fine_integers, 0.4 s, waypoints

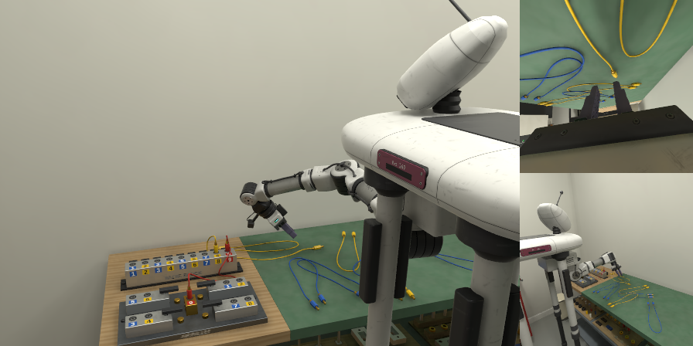R 830 99 92, -3 -67 -74, 100 -5 1, 26. Base. Camera -588 589 774, 93 -24 -29, -26 -97 -2
83002,9865,9193,18479,17430,-7018,2557,0,0,0

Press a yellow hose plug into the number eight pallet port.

83770,4749,5718,15863,17765,-7267,2557,0,-25,0
